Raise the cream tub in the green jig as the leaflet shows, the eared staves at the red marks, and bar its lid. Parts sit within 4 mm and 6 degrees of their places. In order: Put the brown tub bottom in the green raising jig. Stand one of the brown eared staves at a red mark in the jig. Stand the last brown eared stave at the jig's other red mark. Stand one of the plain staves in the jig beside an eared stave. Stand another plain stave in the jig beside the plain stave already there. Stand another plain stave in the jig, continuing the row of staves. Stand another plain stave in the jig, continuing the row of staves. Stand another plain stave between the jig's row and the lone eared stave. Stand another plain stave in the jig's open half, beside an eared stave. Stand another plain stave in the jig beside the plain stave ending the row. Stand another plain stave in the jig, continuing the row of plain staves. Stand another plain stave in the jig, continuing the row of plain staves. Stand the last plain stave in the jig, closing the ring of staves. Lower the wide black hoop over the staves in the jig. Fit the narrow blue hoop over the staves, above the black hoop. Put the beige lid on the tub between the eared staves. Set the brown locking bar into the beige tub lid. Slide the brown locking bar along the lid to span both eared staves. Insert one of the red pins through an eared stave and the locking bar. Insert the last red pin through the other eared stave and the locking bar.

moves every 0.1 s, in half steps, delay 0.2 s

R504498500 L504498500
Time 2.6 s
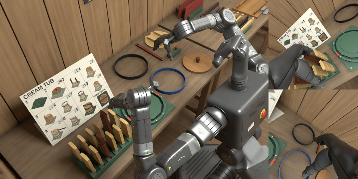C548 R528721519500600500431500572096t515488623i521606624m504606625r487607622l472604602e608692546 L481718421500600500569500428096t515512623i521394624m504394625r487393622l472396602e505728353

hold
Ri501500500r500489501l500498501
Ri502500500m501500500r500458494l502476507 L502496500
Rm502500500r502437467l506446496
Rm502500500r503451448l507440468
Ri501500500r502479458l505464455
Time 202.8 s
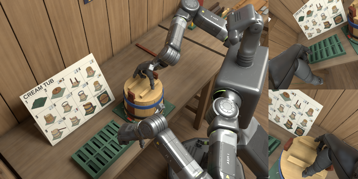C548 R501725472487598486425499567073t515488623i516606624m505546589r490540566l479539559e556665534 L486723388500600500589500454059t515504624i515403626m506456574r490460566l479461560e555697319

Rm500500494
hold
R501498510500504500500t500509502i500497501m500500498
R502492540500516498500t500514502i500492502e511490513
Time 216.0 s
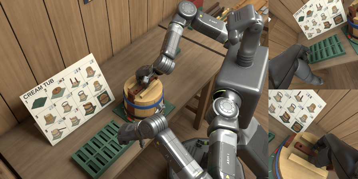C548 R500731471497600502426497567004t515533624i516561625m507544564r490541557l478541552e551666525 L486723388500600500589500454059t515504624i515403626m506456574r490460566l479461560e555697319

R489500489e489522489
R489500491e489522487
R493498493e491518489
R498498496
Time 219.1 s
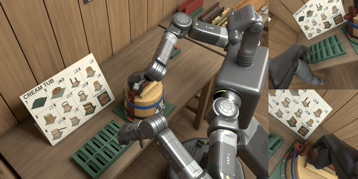C548 R491731461498600501426498568012t515529623i516567624m506544571r490540564l478540557e546675515 L486723388500600500589500454059t515504624i515403626m506456574r490460566l479461560e555697319

R512428545t501507499i501494499m500499501r500500499l500499500
R526450582t501514497i502487497m500500497r500500497l500500498
R537482615t501515496i502485496m500500497l501500497e539488601
R544510635500502500500t499496501i499503501m500500502r500500502l500500502e551498616
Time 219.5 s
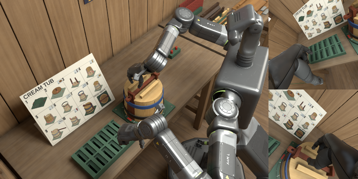C548 R492719466499600501426498568013t516528624i516568625m506543573r490540565l479539559e548670518 L486723388500600500589500454059t515504624i515403626m506456574r490460566l479461560e555697319

R547524638t499490502m500500502r500500502l500500502
R551532636m500500502r500500502l500500502
R554536632502500500500m500500501
R560540631e588528606
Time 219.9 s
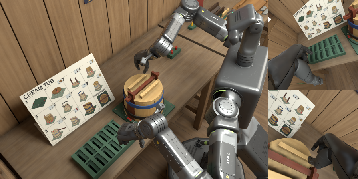C548 R500721491498600501427498568013t515528624i516567625m506543573r490540565l478539559e557669540 L486723389500600500589500454059t515504624i515403626m506456574r490460566l479461560e555697319

R564544627e597526598
R566546625e607528591
R565548623500498500500e616534580
R565548623e625540573
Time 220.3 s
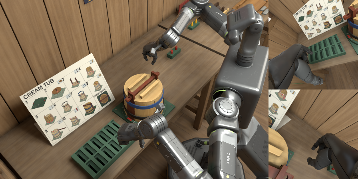C548 R512729515498600501427497568015t515525624i515568625m506543574r490540566l479539559e574675561 L486723388500600500589500454059t515504624i515403626m506456574r490460566l479461560e555697319

R568548624e632540560
R569550622e637538548
R569550620e640538535
R569554620e641538523
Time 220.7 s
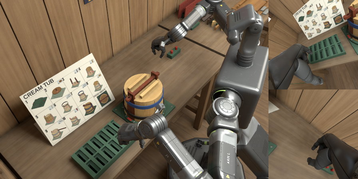C548 R524738539498600501426497567015t515525624i515568625m506543574r490540566l479539559e598682575 L486723388500600500589500454059t515504624i515403626m506456574r490460566l479461560e555697319

R567554620502500500500e633538510
R565556621e622530499
R567560620
R560562605500500502500
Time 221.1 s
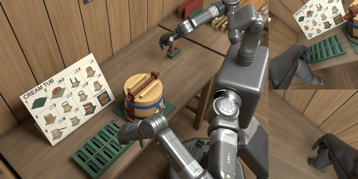C548 R538749561498600502426497567015t515525624i515568625m506543574r490540566l479539559e624689580 L486723388500600500589500454059t515504624i515403626m506456574r490460566l479461560e555697319

R546564582
R529554552
R512530525
hold
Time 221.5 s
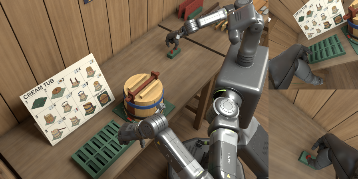C548 R548761580497600502426497567015t515525624i515568625m506543574r490540566l479539559e643694578 L487723388500600500589500454059t515504624i515403626m506456574r490460566l479461560e555697319

hold
hold
hold
hold
R496500500
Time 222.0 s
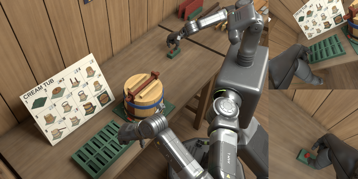C548 R549763582497600502426497567015t515525624i515568625m506543574r490540566l479539559e645695578 L487723388500600500589500454059t515504624i515403626m506456574r490460566l479461560e555697319

R494500501
hold
hold
hold
R500514498
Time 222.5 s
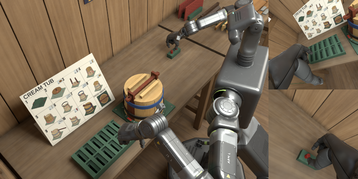C548 R549763582497600502426497567015t515525624i515568625m506543574r490540566l479539559e644695578 L486723388500600500589500454059t515504624i515403626m506456574r490460566l479461560e555697319

R502526498502498500500
R502536498
R500532500t500502500i500498500
R500520500t500504500i500496500
Ri500496500
